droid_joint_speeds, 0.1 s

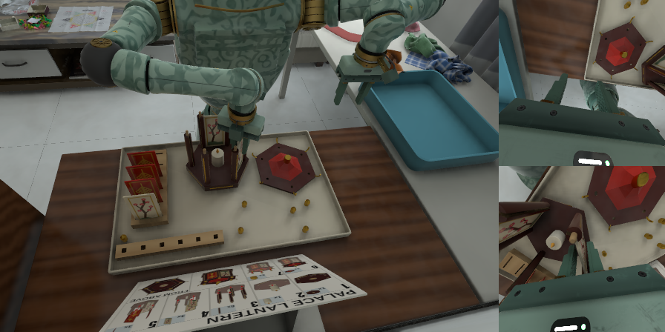R joints 112 22 -97 104 -115 101 -99, 475 -51 137, 0 1 -100, 51 86 0, 20. L joints 139 57 -108 119 149 -113 92, 438 255 249, 0 1 -100, -9 -100 -1, 52. Torso joints 215. Base. Camera 954 -164 721, -57 17 -80, 20 98 7

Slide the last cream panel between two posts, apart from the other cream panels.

[0.32, -0.02, 0.12, -0.10, 0.24, 0.25, -0.20, 0.82, 0.00, 0.00, 0.00, 0.00, 0.00, 0.00, 0.00, 0.52, 0.000, 0.000, 0.000, 0.00]
